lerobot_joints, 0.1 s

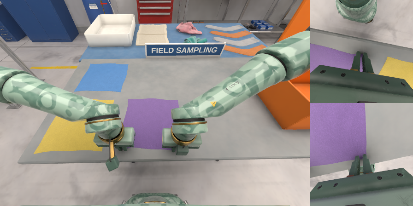R joints 112 18 -124 132 -121 71 95, 308 -79 13, 1 0 -100, -2 -100 0, 10. L joints 100 34 -114 136 -133 87 79, 312 119 13, 1 -1 -100, 1 100 -1, 8. Torso joints 289. Base. Head 0 52. Camera 161 0 468, 62 0 -78, 0 -100 0
{"right_j1.pos": 112.3, "right_j2.pos": 18.2, "right_j3.pos": -123.7, "right_j4.pos": 132.3, "right_j5.pos": -121.1, "right_j6.pos": 70.8, "right_j7.pos": 95.3, "right_grip.pos": 9, "left_j1.pos": 100.1, "left_j2.pos": 33.8, "left_j3.pos": -113.5, "left_j4.pos": 136.1, "left_j5.pos": -132.8, "left_j6.pos": 87.3, "left_j7.pos": 78.5, "left_grip.pos": 8, "t1.pos": 289.2, "forward.pos": 0.0, "left.pos": 0.0, "turn_left.pos": 0.0, "pan.pos": 0.0, "tilt.pos": 51.5}

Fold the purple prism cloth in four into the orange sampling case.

{"right_j1.pos": 111.9, "right_j2.pos": 17.7, "right_j3.pos": -123.6, "right_j4.pos": 131.8, "right_j5.pos": -121.2, "right_j6.pos": 70.7, "right_j7.pos": 95.5, "right_grip.pos": 6, "left_j1.pos": 99.8, "left_j2.pos": 33.2, "left_j3.pos": -113.4, "left_j4.pos": 135.4, "left_j5.pos": -132.2, "left_j6.pos": 87.2, "left_j7.pos": 78.3, "left_grip.pos": 5, "t1.pos": 288.9, "forward.pos": 0.0, "left.pos": 0.2, "turn_left.pos": 0.0, "pan.pos": 0.0, "tilt.pos": 51.5}
